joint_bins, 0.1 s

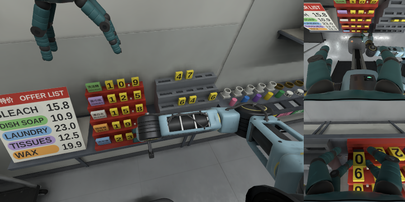R joints 59 31 -87 119 37 -91 -3, 411 -48 874, 39 0 -92, 0 100 0, 59, tips 18 -38 131, 19 37 131, -19 34 131, -19 -9 132. L joints 153 15 -123 78 -30 97 -42, 418 68 1289, 0 0 -100, 0 -100 0, 112, tips 19 66 131, 19 -66 131, -19 -66 131, -19 66 131. Torso joints 724. Base. Head -11 49. Camera 130 -16 1421, 65 -13 -75, -20 -98 0

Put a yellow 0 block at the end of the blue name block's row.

128 128 128 127 127 129 128 136 128 128 128 128 128 128 128 128 128 128 128 128 128 128 128 128 128 128 128 255 128 128 128 128 128 128 128 128 128 128 128 128 128 128 128 128 128 128
